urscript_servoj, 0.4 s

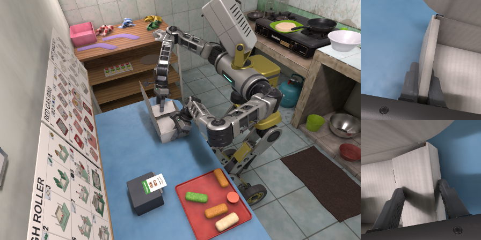R joints 117 54 -121 121 90 -53 63, 434 -162 57, 30 26 -92, 9 -96 -25, 52. L joints 97 23 -107 121 -128 82 -74, 436 45 22, 59 1 -81, 1 -100 0, 9. Torso joints 308. Base. Camera 598 783 832, -20 -70 -68, -93 36 -9
servoj([2.0424, 0.9464, -2.1067, 2.1135, 1.5647, -0.9317, 1.0982]) # right
rq_move(135) # right
servoj([1.6861, 0.4015, -1.8691, 2.1142, -2.2383, 1.4357, -1.2988]) # left
rq_move(234) # left
set_torso([0.308])
set_base([0.000, 0.000, 0.0000])

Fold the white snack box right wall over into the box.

servoj([2.0009, 0.9024, -2.1977, 2.3381, 0.8980, -1.0484, 1.6189]) # right
rq_move(185) # right
servoj([1.6797, 0.3972, -1.8804, 2.1166, -2.2682, 1.4368, -1.2846]) # left
rq_move(255) # left
set_torso([0.310])
